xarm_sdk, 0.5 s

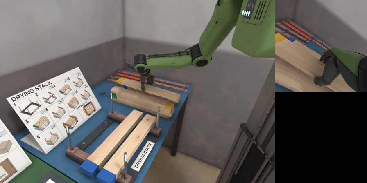R 320 -485 135, -1 -2 -100, -52 -85 2, 52, tips 15 12 124, 24 79 126, 6 79 125, -10 42 56. Base. Camera 386 402 609, -1 -87 -50, -100 0 3
arm.set_servo_cartesian([319.9, -485.2, 135.4, 178.6, -0.4, -31.3])
arm.set_gripper_position(459)
arm.move_thumb(14.8, 12.2, 124.5)
arm.move_index(24.0, 79.1, 125.5)
arm.move_middle(5.9, 79.1, 125.3)
arm.move_ring(-9.8, 42.3, 55.8)
base.move(0.0, 0.0, 0.0)

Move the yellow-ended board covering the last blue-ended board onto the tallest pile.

arm.set_servo_cartesian([320.3, -484.9, 136.0, 178.5, -0.3, -31.3])
arm.set_gripper_position(329)
arm.move_thumb(16.8, 40.8, 118.6)
arm.move_index(22.8, 64.1, 123.4)
arm.move_middle(5.5, 64.2, 121.5)
arm.move_ring(-9.8, 42.4, 55.8)
base.move(7.6, 0.2, 3.3)
